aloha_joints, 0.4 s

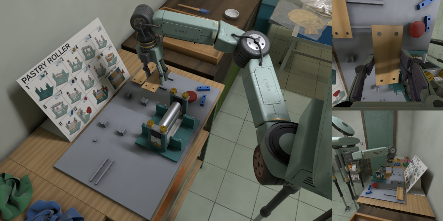R joints 62 109 -86 79 -70 107 109, 724 -205 152, -17 -1 -99, -99 0 17, 57. Torso joints 620. Camera 345 428 845, 29 -56 -77, -88 -47 0
[1.081, 1.899, -1.499, 1.373, -1.216, 1.862, 1.902, 0.47, 0.620]

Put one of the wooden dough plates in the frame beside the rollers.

[1.058, 1.989, -1.406, 1.546, -1.057, 1.879, 2.147, 0.40, 0.620]
